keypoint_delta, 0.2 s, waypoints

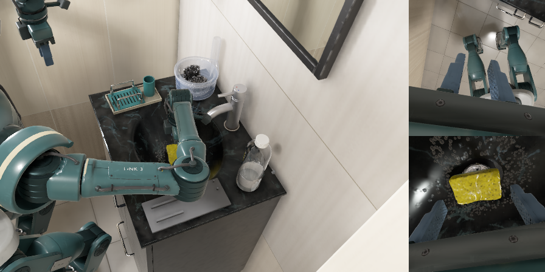R 0 958 733, 0 100 -1, 25 -1 -97, 92. L -373 677 796, 0 100 0, 54 0 -84, 34. Base. Camera 1758, 7 78 63, 100 -9 0

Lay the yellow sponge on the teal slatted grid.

R498511500502500501498500500 L500500500 B500500500
